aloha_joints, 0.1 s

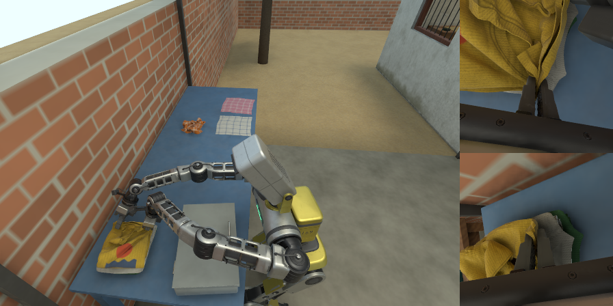R joints 91 12 -95 26 -66 53 24, 736 -132 57, 51 40 -76, -13 -84 -53, 5. L joints 100 -15 -104 40 93 -71 46, 599 -103 59, 39 -6 -92, -17 -99 -1, 6. Torso joints 240. Base. Camera 298 552 1013, -10 -76 -65, -99 14 -1
[1.749, -0.261, -1.821, 0.691, 1.615, -1.236, 0.810, 0.05, 1.592, 0.210, -1.653, 0.454, -1.149, 0.923, 0.414, 0.05, 0.240, 0.000, 0.000, 0.000]

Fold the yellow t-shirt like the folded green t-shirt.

[1.744, -0.262, -1.819, 0.687, 1.616, -1.232, 0.808, 0.04, 1.591, 0.212, -1.654, 0.455, -1.150, 0.922, 0.415, 0.04, 0.240, 0.000, 0.000, 0.000]
